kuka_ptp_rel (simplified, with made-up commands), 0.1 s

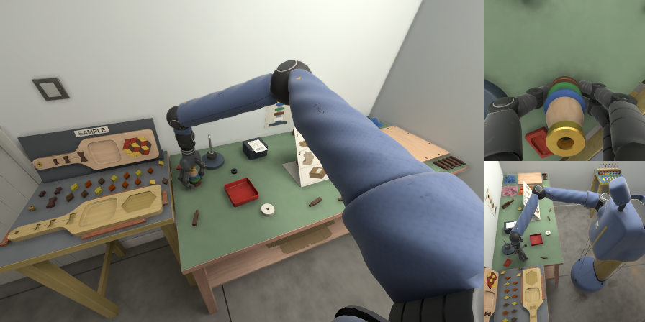R joints 98 13 -116 81 -67 11 34, 855 1 22, 0 0 -100, -57 82 0, 48, tips 0 -36 176, 15 34 178, -15 34 178. Torso joints 692. Base. Head -17 39. Camera 139 -29 699, 74 -23 -63, -30 -95 0

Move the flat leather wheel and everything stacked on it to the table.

PTP_REL {A1 0.05, A2 0.04, A3 0.03, A4 0.08, A5 -0.05, A6 0.01, A7 0.03}
GRIP(33.4)
SET_thumb({thumb_x 0.0, thumb_y -12.2, thumb_z 2.9})
SET_index({index_x 0.0, index_y 8.1, index_z 2.2})
SET_middle({middle_x 0.0, middle_y 8.1, middle_z 1.9})
